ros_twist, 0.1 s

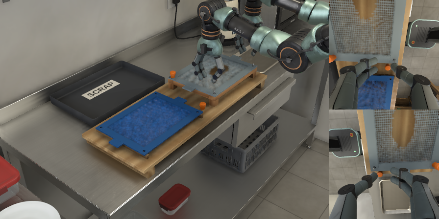R 605 -132 1046, 1 0 -100, 100 1 1, 28, tips 0 -23 145, 12 21 146, -12 22 146. L 606 131 1044, 0 0 -100, -100 0 0, 28, tips 0 23 145, 12 -22 146, -12 -22 147. Base. Camera -69 1152 1715, 54 -63 -55, -76 -65 -1

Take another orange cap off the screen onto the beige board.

right_twist: {linear: {x: 0.018, y: -0.002, z: -0.011}, angular: {x: 0.00, y: 0.00, z: 0.00}}
right_gripper: {position: 0.028}
right_thumb: {thumb_x: 0.000, thumb_y: 0.000, thumb_z: 0.000}
right_index: {index_x: 0.000, index_y: 0.000, index_z: 0.000}
right_middle: {middle_x: 0.000, middle_y: 0.000, middle_z: 0.000}
left_twist: {linear: {x: 0.018, y: -0.002, z: -0.010}, angular: {x: 0.00, y: 0.00, z: 0.00}}
left_gripper: {position: 0.029}
left_thumb: {thumb_x: 0.000, thumb_y: 0.000, thumb_z: 0.000}
left_index: {index_x: 0.000, index_y: 0.000, index_z: 0.000}
left_middle: {middle_x: 0.000, middle_y: 0.000, middle_z: 0.000}
cmd_vel: {linear: {x: 0.225, y: 0.002}, angular: {z: 0.00}}
